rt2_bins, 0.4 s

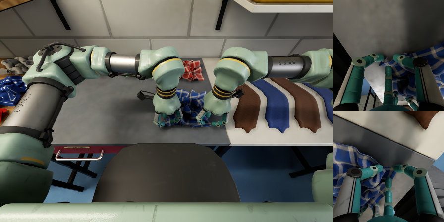R 377 -169 794, 0 0 -100, -99 14 0, 31, tips 0 -24 145, 20 11 144, -21 12 145. L 378 -1 795, -1 0 -100, 96 27 -1, 26, tips 0 21 146, 18 -10 146, -18 -11 145. Base. Head 0 52. Camera 100 -1 1207, 62 0 -78, 0 -100 0

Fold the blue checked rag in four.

0 128 128 127 128 128 128 189 128 118 132 139 135 134 117 135 134 128 128 127 128 128 128 255 128 125 128 126 129 128 130 130 128 128 128 128 128 128
